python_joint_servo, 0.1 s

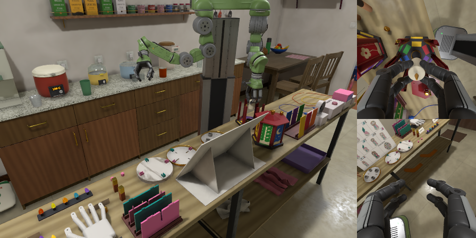R joints 85 -16 73 62 94 -132 88, 291 -611 285, 70 -6 -71, -23 -96 -15, 45, tips 18 -30 147, 18 30 147, -18 30 147, -18 -30 147. L joints -21 -17 76 48 53 -139 81, 468 47 160, -1 0 -100, -99 -11 1, 12, tips 19 13 146, 18 -14 146, -18 -14 146, -18 14 146. Torso joints 831. Base. Camera 1694 -588 709, -88 12 -46, 14 99 0
right.servo_j([1.490, -0.274, 1.274, 1.088, 1.647, -2.301, 1.537])
right.gripper.move(0.045)
right.move_thumb(0.018, -0.030, 0.147)
right.move_index(0.018, 0.030, 0.147)
right.move_middle(-0.018, 0.030, 0.147)
right.move_ring(-0.018, -0.030, 0.147)
left.servo_j([-0.366, -0.293, 1.334, 0.845, 0.934, -2.429, 1.407])
left.gripper.move(0.012)
left.move_thumb(0.019, 0.013, 0.146)
left.move_index(0.018, -0.014, 0.146)
left.move_middle(-0.018, -0.014, 0.146)
left.move_ring(-0.018, 0.014, 0.146)
torso.move(0.831)
base.move(0.000, 0.000, 0.000)

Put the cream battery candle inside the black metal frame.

right.servo_j([1.490, -0.277, 1.271, 1.085, 1.638, -2.290, 1.523])
right.move_thumb(0.018, -0.031, 0.147)
right.move_index(0.018, 0.031, 0.147)
right.move_middle(-0.018, 0.031, 0.147)
right.move_ring(-0.018, -0.031, 0.147)
left.servo_j([-0.367, -0.284, 1.202, 0.872, 0.808, -2.247, 1.279])
left.gripper.move(0.000)
left.move_thumb(0.019, 0.004, 0.142)
left.move_index(0.018, 0.000, 0.140)
left.move_middle(-0.018, 0.000, 0.140)
left.move_ring(-0.018, 0.000, 0.140)
torso.move(0.833)
